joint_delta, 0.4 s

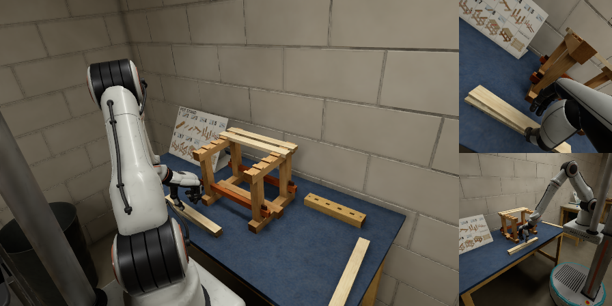R joints -61 37 112 -83 40 116, 428 446 80, 0 0 -100, 100 -4 0, 38, tips 22 37 177, 33 96 178, 9 96 178, -14 57 94, -30 55 84. Torso joints 588. Base. Camera -75 -380 804, 60 64 -47, 69 -72 -10

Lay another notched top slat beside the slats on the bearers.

R502514499476492530499t500500500i500501500m500500500r500500500l500500500 B500500500
